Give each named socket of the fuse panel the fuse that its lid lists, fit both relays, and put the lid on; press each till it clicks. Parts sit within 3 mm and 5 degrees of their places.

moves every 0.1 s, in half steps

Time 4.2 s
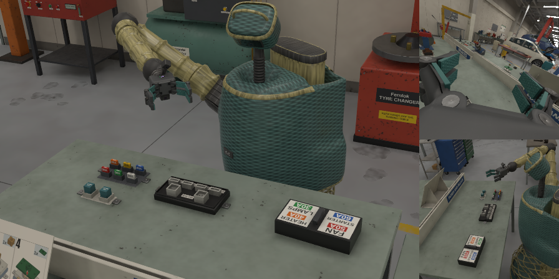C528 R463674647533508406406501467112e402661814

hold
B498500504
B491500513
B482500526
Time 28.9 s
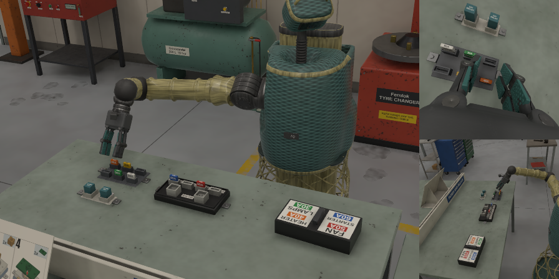C528 R400737680475581446410501543044e406737822

R496522503
hold
hold
hold
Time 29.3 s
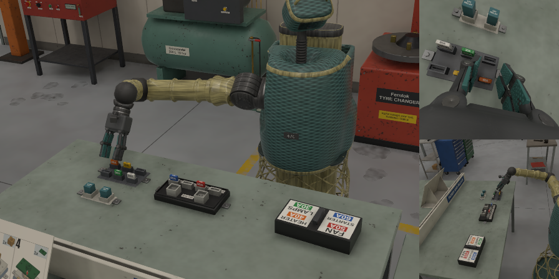C528 R400740681475581447410500543044e406738823

hold
hold
hold
hold
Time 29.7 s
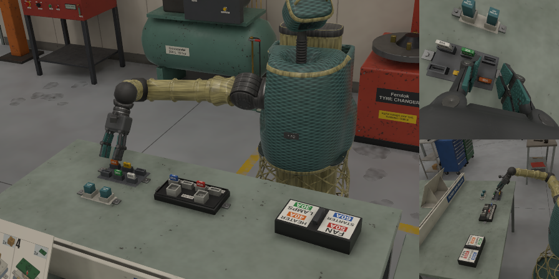C528 R399740681474581447410500543044e406738823

R501506498
R500514500500500500494
R500518500
R500516500500500500491
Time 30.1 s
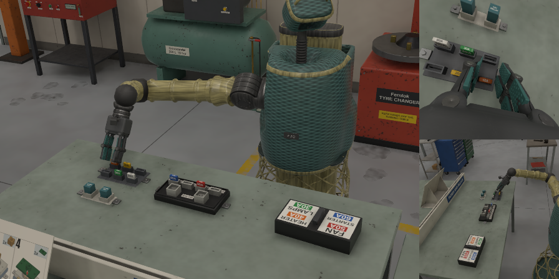C528 R399743681475581447410500543035e406739824

R502510501
R502506501
hold
hold
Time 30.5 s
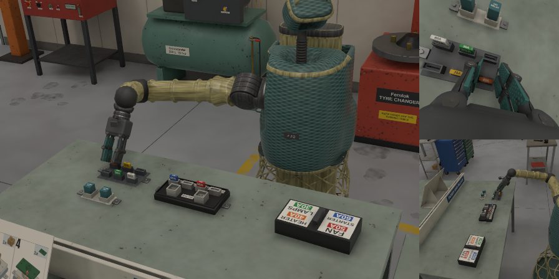C528 R399744681475581447410500543035e407740824

R503498499500500500465
hold
R500500500
hold
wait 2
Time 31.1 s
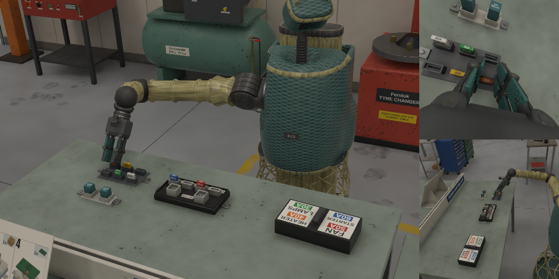C528 R399744681475581447410500543028e407740824

R500478500
R503454499
R512430493
R528420482
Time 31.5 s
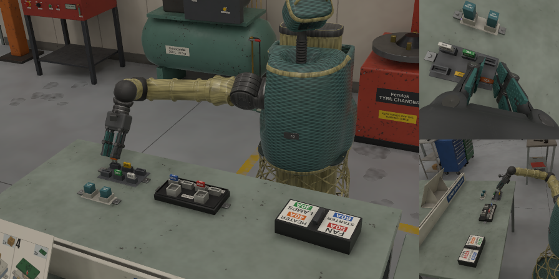C528 R400736680475581447410500543028e406736822

R554430465
R577450452
R590470445
R593484442
